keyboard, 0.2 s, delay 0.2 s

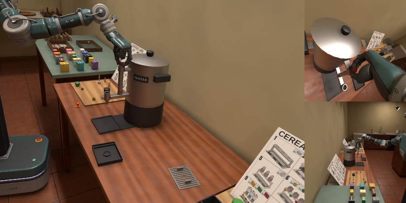R -101 331 1021, 0 100 1, 95 0 -31, 15, tips 15 32 124, 23 61 125, 6 62 125, -10 43 56, -22 42 51. Base. Camera 656, 5 45 89, 99 -12 0

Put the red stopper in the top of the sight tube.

> z3 thumb 0 -3 0 index 0 1 0 middle 0 1 0
